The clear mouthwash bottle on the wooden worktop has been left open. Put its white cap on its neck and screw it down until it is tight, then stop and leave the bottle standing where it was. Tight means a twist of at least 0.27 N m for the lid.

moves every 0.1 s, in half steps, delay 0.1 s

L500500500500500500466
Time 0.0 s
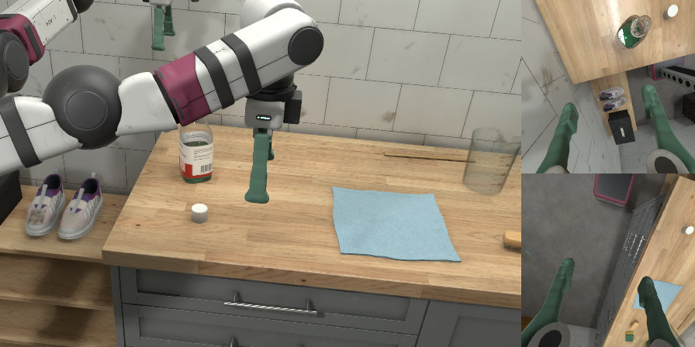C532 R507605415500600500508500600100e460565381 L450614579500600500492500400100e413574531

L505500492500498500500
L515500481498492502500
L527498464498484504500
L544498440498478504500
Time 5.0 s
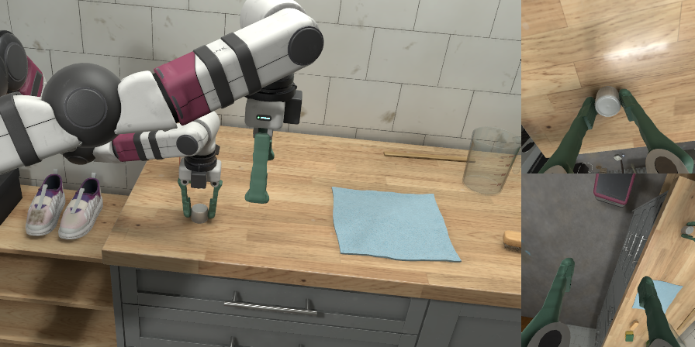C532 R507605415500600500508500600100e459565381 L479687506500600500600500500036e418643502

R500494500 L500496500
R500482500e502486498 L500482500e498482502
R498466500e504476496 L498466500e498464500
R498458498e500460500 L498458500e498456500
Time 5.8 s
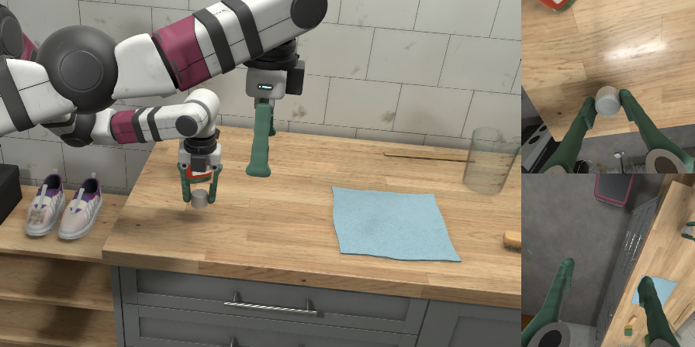C532 R507595415500600500508500600100e460555381 L479677506500600500600500500036e418633502

hold
hold
hold
L499486508500494498500
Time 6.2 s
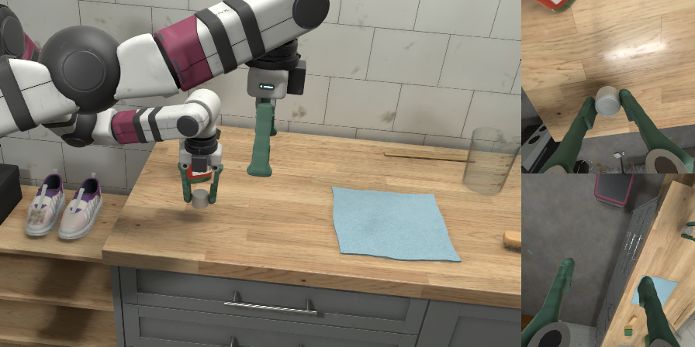C532 R507595415500600500508500600100e460555381 L479677506500600500600500500036e418633501

L497470518500488498500
R500500500 L494448533498476498500
L494428547498464498500
L488414555496456500500
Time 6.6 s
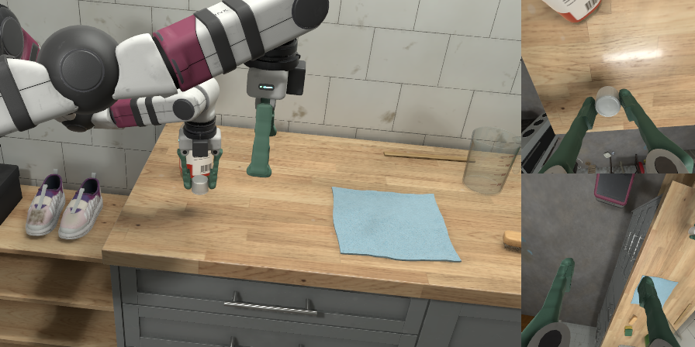C532 R507595415500600500508500600100e460555381 L478668512502600500599498514036e417628508

L484408557496454502500
L488406557498454504500
L492406557500454504500
L496404554502454502500
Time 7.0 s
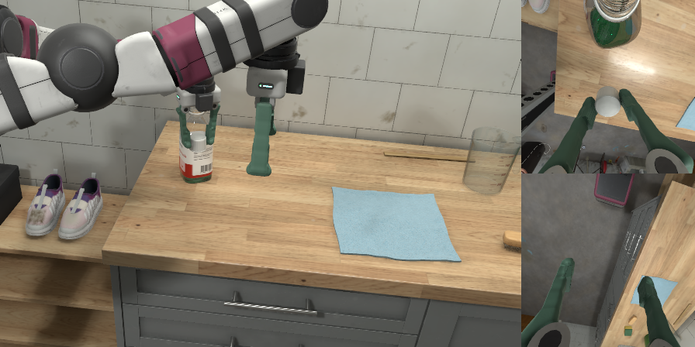C532 R507595415500600500508500600100e459555381 L476648524500600499588500547036e414605525

L496408554502456500500
L489426563500456498500
L479450572500452498500
L476476574500450500500
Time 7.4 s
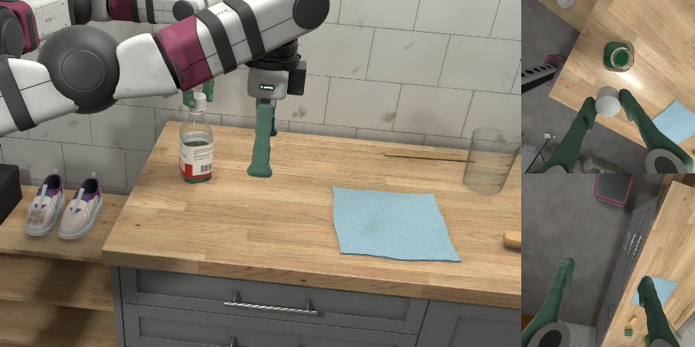C532 R507595415500600500508500600100e460555381 L474630538500600500566500575036e412581532

L477496568500454500500
L486504549500464500500
L494504529502476502500
L499502510502488502500
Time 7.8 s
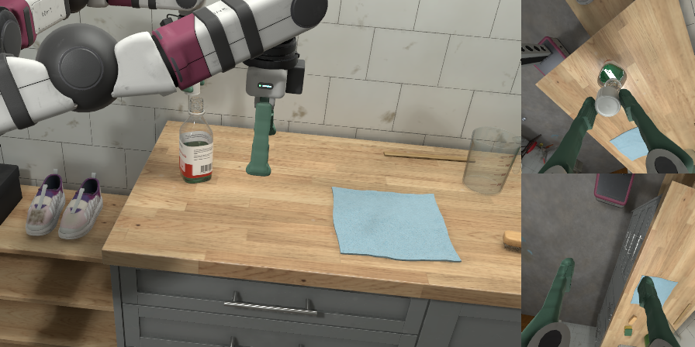C532 R507595415500600500508500600100e459555381 L470629551501600499539501592036e410574532

hold
hold
hold
L498500500
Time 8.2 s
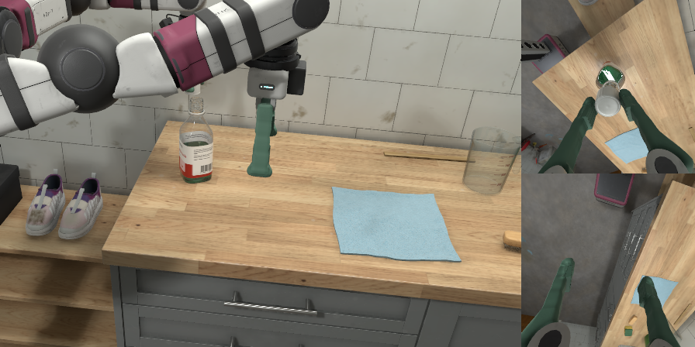C532 R507595415500600500508500600100e459555381 L470629551500600500536500593036e411575532

hold
L502502502
L508508501
L512512499
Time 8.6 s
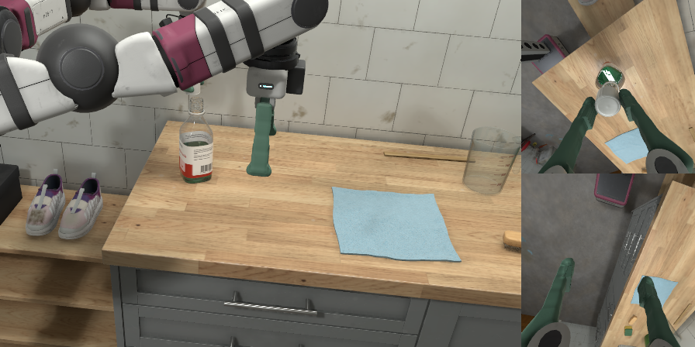C532 R507595415500600500508500600100e459555381 L470630552500600500537500593036e411576532

L512514499
L508514499
L504516500
L500518500
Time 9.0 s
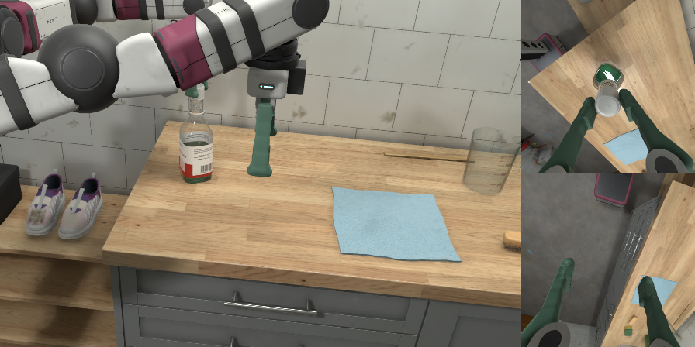C532 R507595415500600500508500600100e459555381 L473633552500600500537500593036e413582531

L500518500
L500518498
L500518500
L500520500
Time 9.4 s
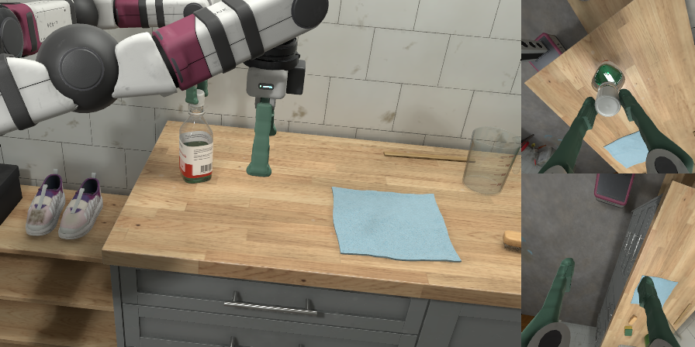C532 R507595415500600500508500600100e459555381 L473637552500600500537500593036e414586531

L500522498
L500518500500510500500
L498512500500526500500
L500512500500552500500
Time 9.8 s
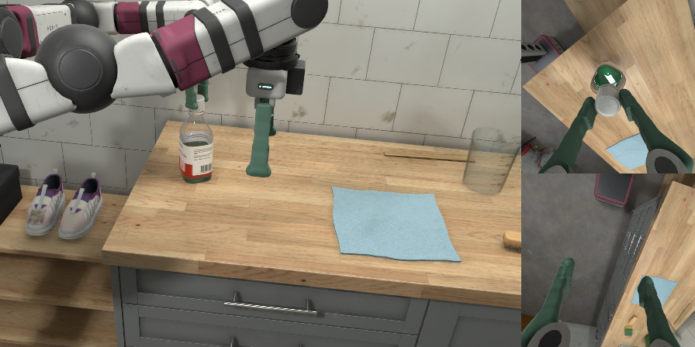C532 R507595414500600500508500600100e459555381 L473640551500600500542500591036e414589530

L500512502498582500500
L500512502498598500500
L500512500500604500500
L500512500500604500500
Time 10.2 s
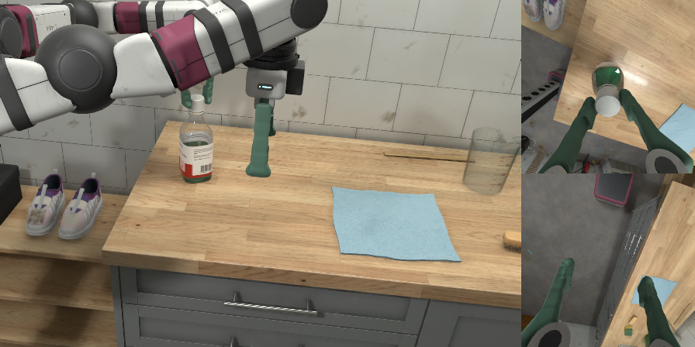C532 R507595414500600500508500600100e459555381 L473640551500600500587500549036e414588530

L498512500500604500500
L498512500500604500500
L500512500498606500500
L500512500498606500500
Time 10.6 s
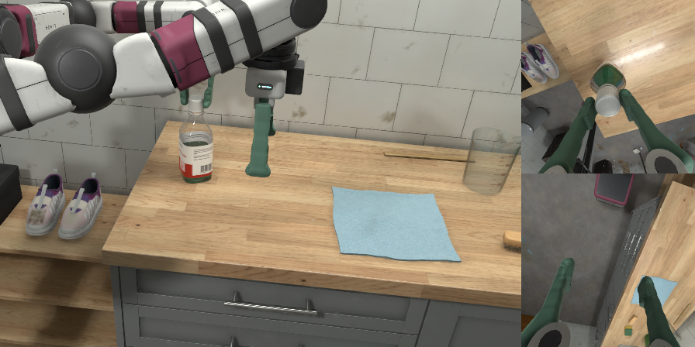C532 R507595414500600500508500600100e459555381 L472640551501600501596500472036e413588531

L498512500498604500500
L498512500498604500500
L498512500500604502500
L498512500500604502500
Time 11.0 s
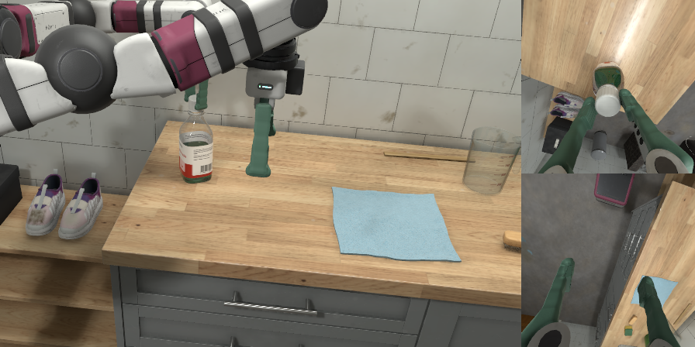C532 R507595414500600500508500600100e460555381 L472640551501600501548500412036e413588531

L498512500498604502500
L498512502498606502500
L498512502498606500500
L498512502500604500500
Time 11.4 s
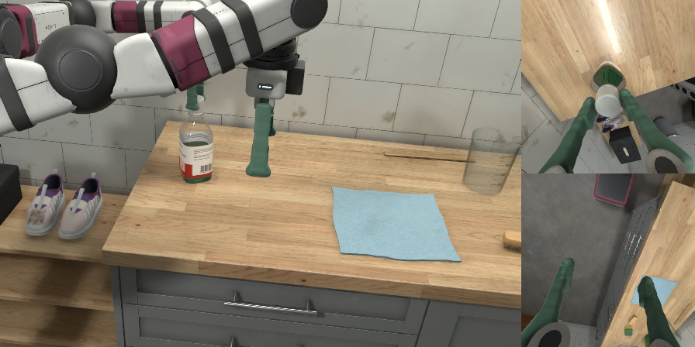C532 R507595414500600500508500600100e460555381 L472640551501600500470500405036e413588531

L500512500500604502500
L500512502500604502500
L500512502500604502500
L500512502498592500500
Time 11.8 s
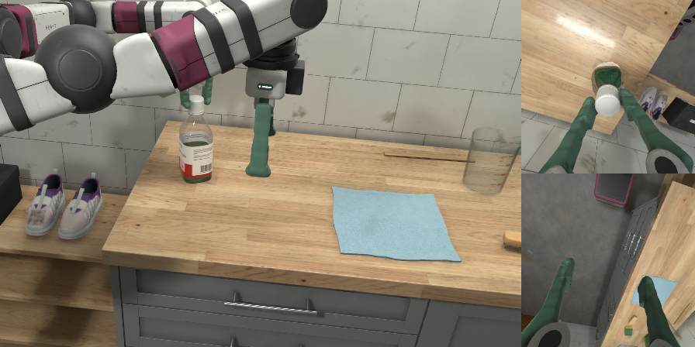C532 R507595414500600500508500600100e459555381 L472640552501600500411501454036e413588531

L500512502498572500500
L498510500500546500518
L498502500500520500500
L498500502
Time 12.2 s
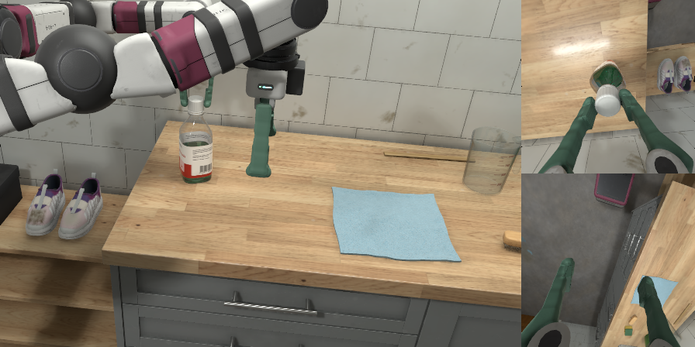C532 R507595414500600500508500600100e459555381 L472640551501600500400501498036e413588531

hold
hold
hold
hold
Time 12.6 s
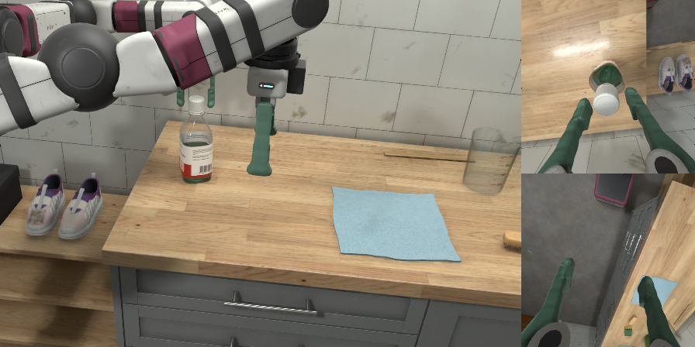C532 R507595415500600500508500600100e459555381 L472641552501600500400501499054e413587531

hold
hold
hold
L502500498490486501500
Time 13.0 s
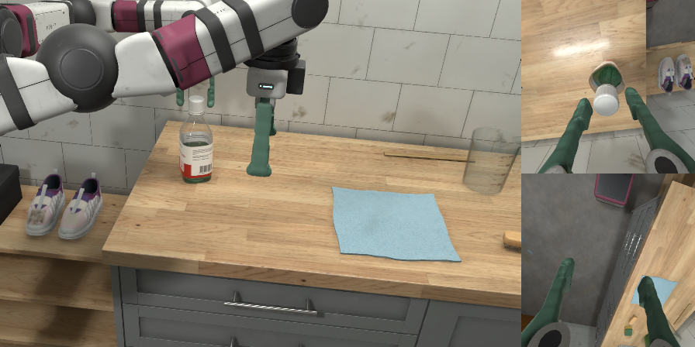C532 R507595415500600500508500600100e459555381 L472640552501600500400501499054e413587531

L502500494478470498500
L503500492465454493500
L503498492459440489500
L503498492457434483500
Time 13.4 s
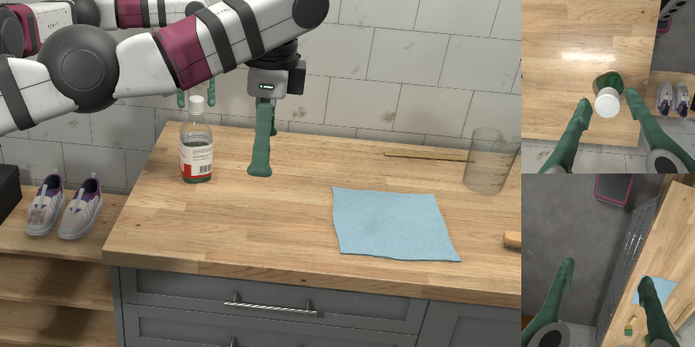C532 R507595415500600500508500600100e459555381 L473640551507598481404501472054e414587531

L504498494458434477494
L504496496462434471500
L506494498465436469500
L504494498474448472500
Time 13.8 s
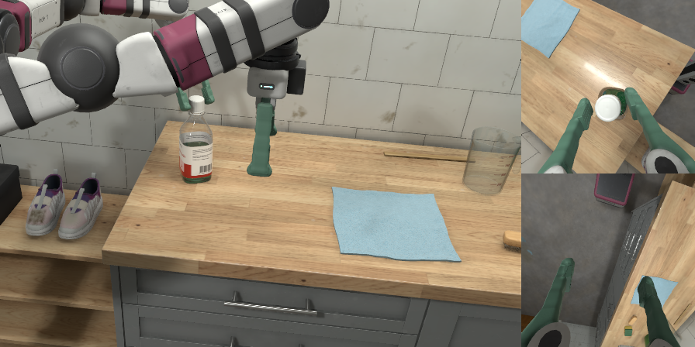C532 R507595415500600500508500600100e459555381 L474640550539585463431500428051e406578533

L504496500484462477460
L504500500493480488460
L502500500498494496460
L500500498500500500463
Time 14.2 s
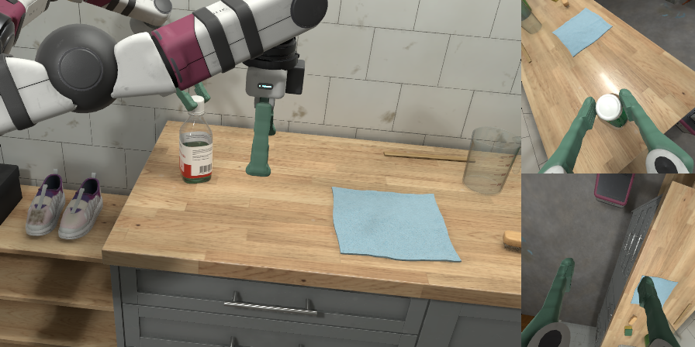C532 R507595415500600500508500600100e460555381 L474639550558574467450500413037e401569533

L498500498500502500500
hold
L500500498
hold
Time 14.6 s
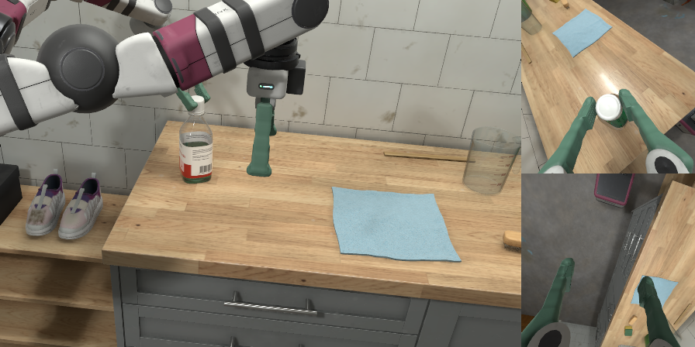C532 R507595415500600500508500600100e460555381 L474640550558574466449500414035e401569533

hold
hold
hold
R502512500506506504500 L500496500
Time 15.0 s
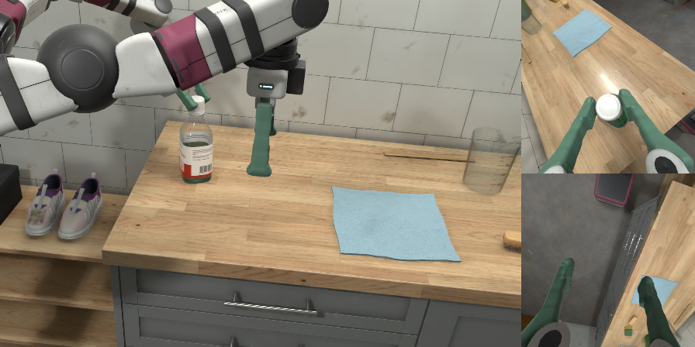C532 R507595415500600500508500600100e460555381 L474639550558574466449500414035e401569533

R504530502513514509500 L500490498
R506552502523526516500 L505480488500502500500
R510570501534538519500 L510472475500504500500
R514584501538544523500 L520472450500508500500
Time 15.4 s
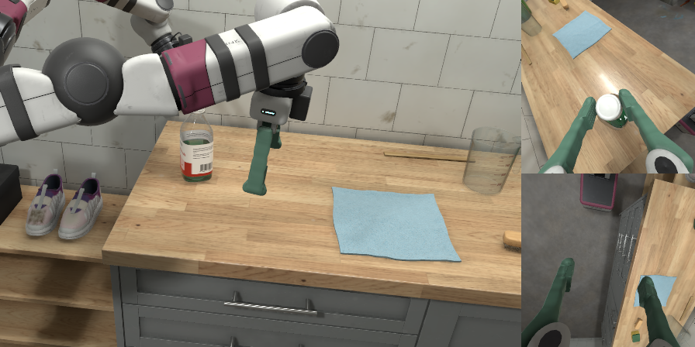C532 R508603416492599514524489597100e461557379 L475637549558574465449500414035e402567532

R514590503540548525500 L531476427500512500500
R515590509540550525500 L539484409500514500500
R513590513538550523500 L544490400500518500500
R513588515538550523500 L544494396498518500500
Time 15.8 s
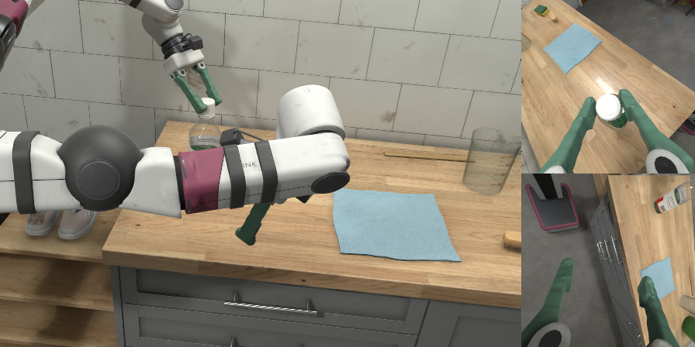C532 R511623418485588546560471575100e464576370 L483634531553575461441500420035e406559531

R513586515538550521500 L546494396498518498500
R513582513538550521500 L548494396498518496500
R513578509540550521500 L550492396500518496500
R514572505538550521500 L552492394500516498500
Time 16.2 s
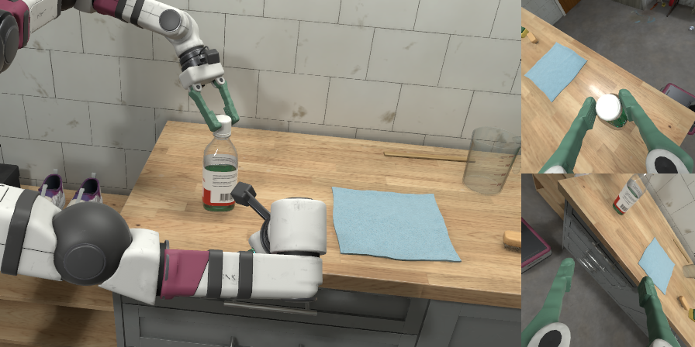C532 R514642421494569573587468537100e461596364 L492633509547575453429499429035e405573533

R514564503538552519500 L552494394500516498500
R512558503538552519500 L550494394498518498500
R508552503538552521500 L546494394498518498500
R506548504536550521500 L544494394500518498500
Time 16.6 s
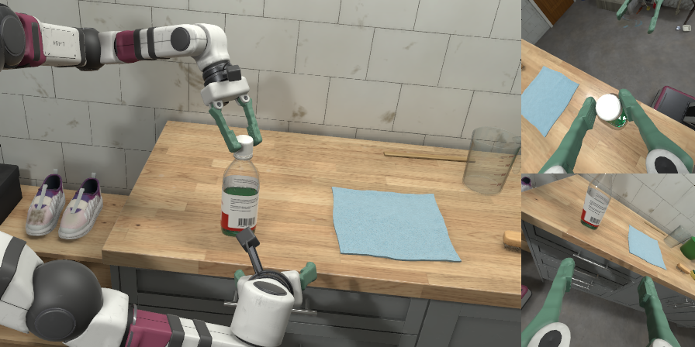C532 R517656422516546587598480492100e453614361 L504632485540574446420499439035e419602525

R504544500532546520500 L544492394500518498500
R502532500523534516500 L546492394500518498500
R502520498515522511500 L546492394500518498500
R502510498506512506500 L546494394500516500500
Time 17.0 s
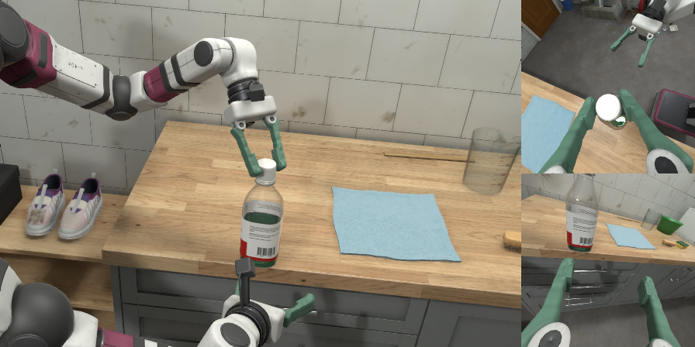C532 R518664422537532587592499461100e443625363 L514631462533574441413500451035e439618504

L544494396500516500500
L532492399500514498500
L519492404500512498500
L499494410500508498500
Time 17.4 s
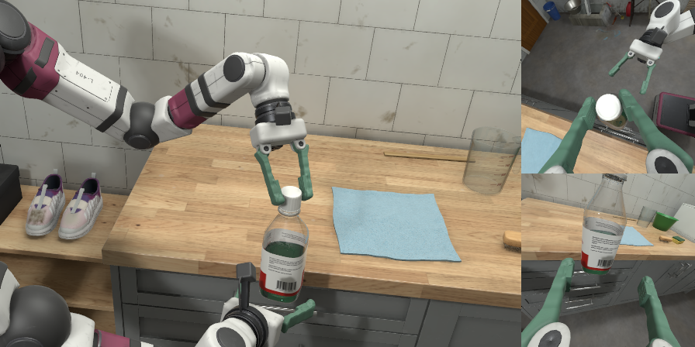C532 R519665421540531586591501458100e442627364 L523631439525574438407500462035e454620480

L481494415500504498500
L472496426
L471496440
L479496458
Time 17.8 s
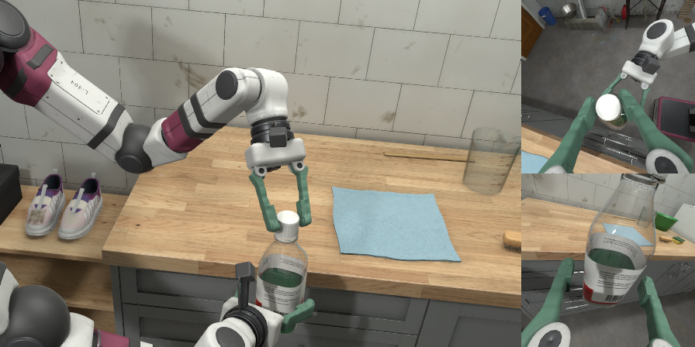C532 R519665422540531586591500458100e442627364 L520630421524574437406501465035e455623463

L486496475
L493498490
hold
hold
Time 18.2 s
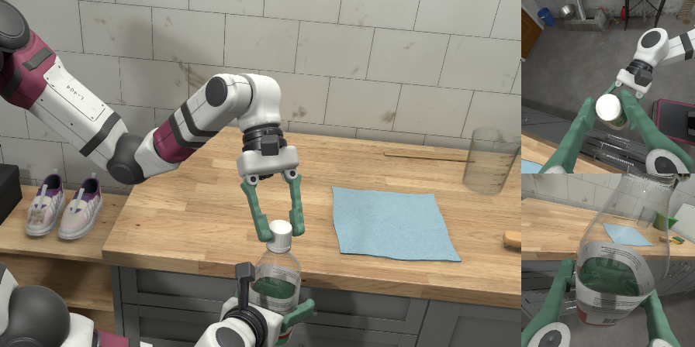C532 R519665422540531586591500458100e442627364 L517630416524574437406501465035e453625457

hold
hold
hold
R496498500 L498496498
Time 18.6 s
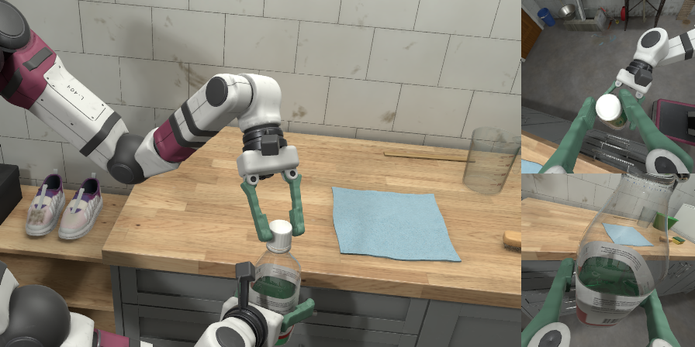C532 R519665422540531586591500458100e442627364 L517630416524574437406500465035e453625457

R496498500
hold
hold
R498498500500500498460
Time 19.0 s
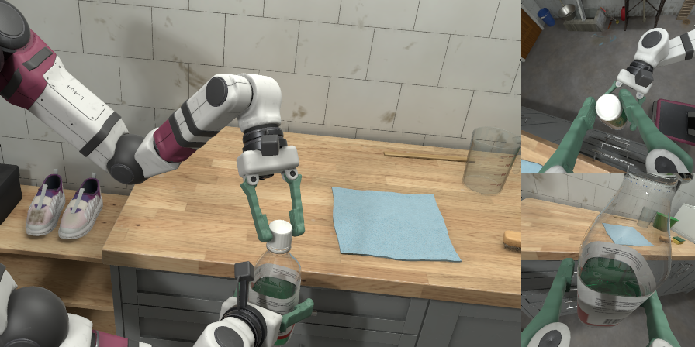C532 R518665422540531586591500458100e441627364 L517630416524574437406501465035e453625457

R498498498500500498460
R498498500500500500460
hold
R498498500500500500460
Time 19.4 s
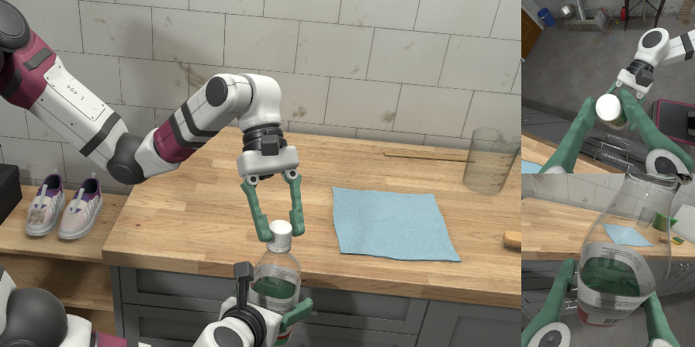C532 R518665422540531586591500458093e441628364 L517630416524574437406500465035e453625457

R498500500500500500460
R498498500500500500460
R498498500500500500490
R498498500500500500490 L498496500
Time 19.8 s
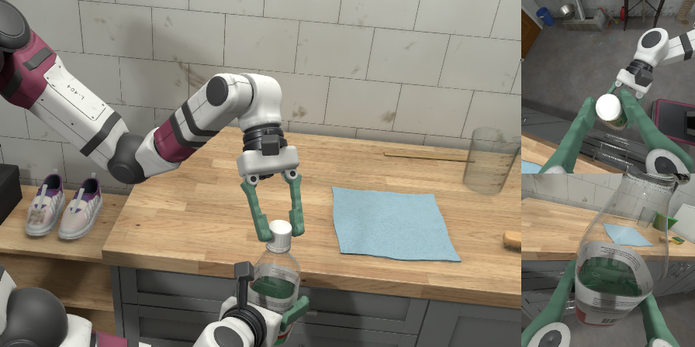C532 R518665422540531586591500458081e441628364 L517630416523574437406500465035e453624457

R498500500500500500490
R498500500 L498498500500502500500
L498496500500510498500
L496496500500522498500
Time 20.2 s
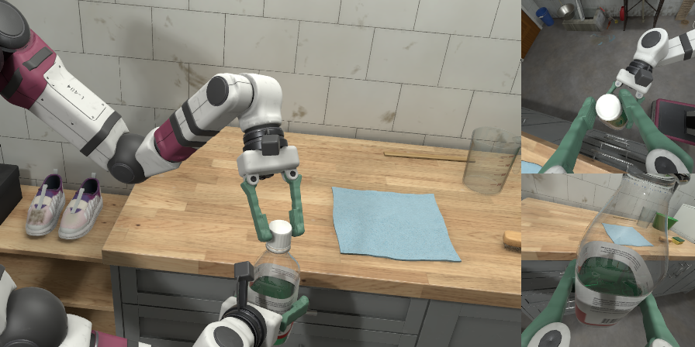C532 R518665422540531586591500458080e441628364 L517630416522574437406500467035e454624457

L496496500500530498500
L496496500500534498500
L494496498500536498500
L494496498500536498500
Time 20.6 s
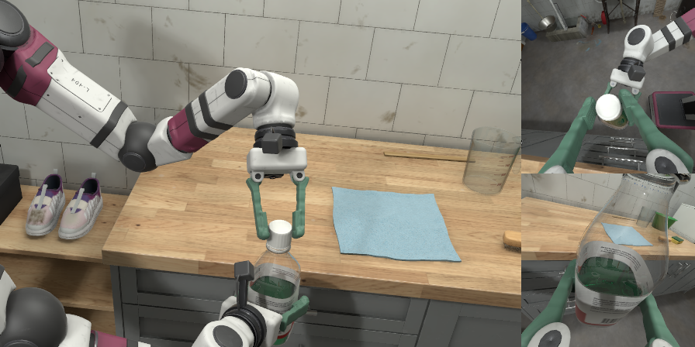C532 R518665422541531586590500457080e441628364 L517630416508574433401500488035e457620460

L494496500500536500500
R496498500500496500500 L494496500500536500500
L494496500500530500500
L494496500500522500500
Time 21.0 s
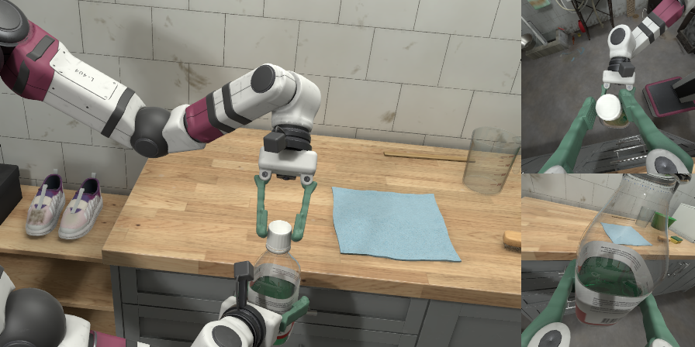C532 R519665422541531586590500457080e441628364 L516630416492574434401500513035e462613460

L494496500500514500500
hold
hold
R496498500500494502520 L496496500500506500500
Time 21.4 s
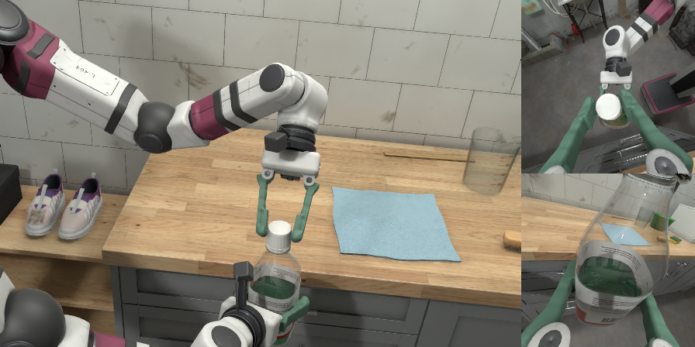C532 R519665422542531586590499456080e440628364 L516630416488574434402500519035e464610460

hold
hold
hold
hold
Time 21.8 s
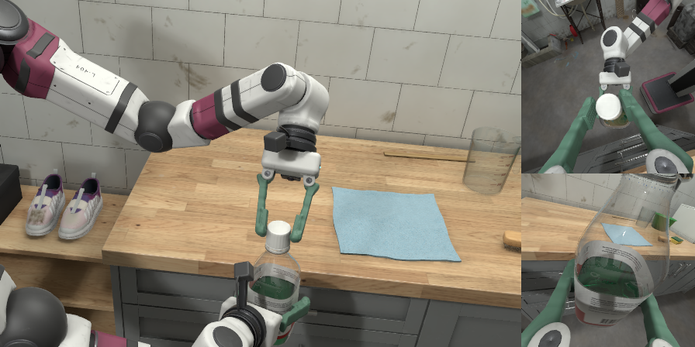C532 R518665422540531586591500457088e441628364 L516630415486574434402500521035e464609459

hold
L500498504
L503498512
L508496521
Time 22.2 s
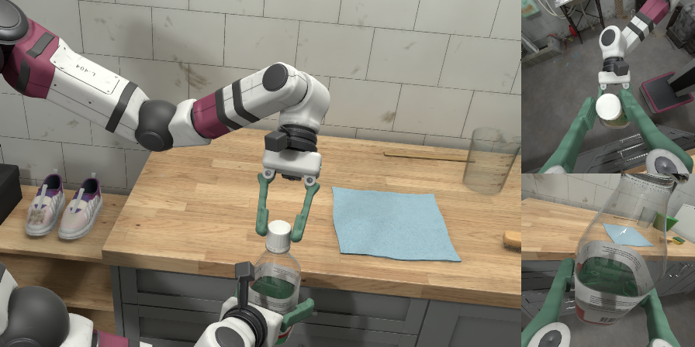C532 R518665422539531587591500458100e442627364 L516630416486574435402500521035e465609459

L517496541
L523498562
L518498579500496500500
L507498592500490500500
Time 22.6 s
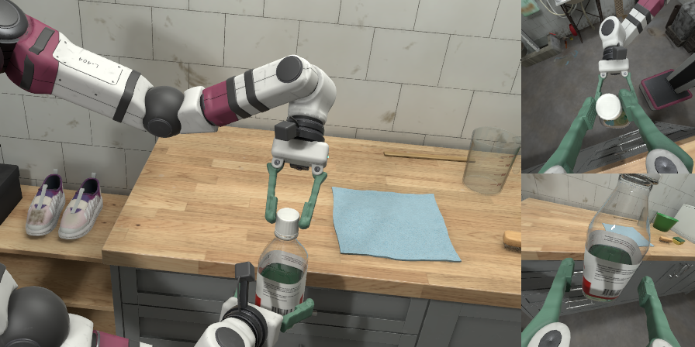C532 R518665421539531587591500459100e442627364 L520630426486574434402500521035e467605464

L488498601500486498500
L468500605502482500500
L456502604500480500500
L452500604498480500500
